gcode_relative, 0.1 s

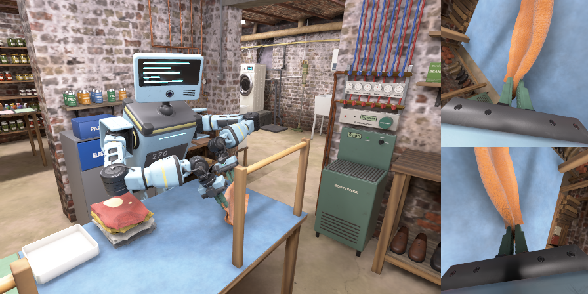R 601 -54 910, 34 37 -86, 74 45 49, 5. L 487 134 909, 49 13 -86, -74 -45 -49, 10. Base. Camera 1246 -726 1478, -67 67 -32, 71 71 1

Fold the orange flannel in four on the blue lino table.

T1 G91 G1 X-8.5 Y-5.2 Z-8.0 A0.9 B-1.5 C0.0 S0.0
T2 G91 G1 X-9.0 Y-5.1 Z-8.4 A0.9 B-1.5 C0.1 S6.6
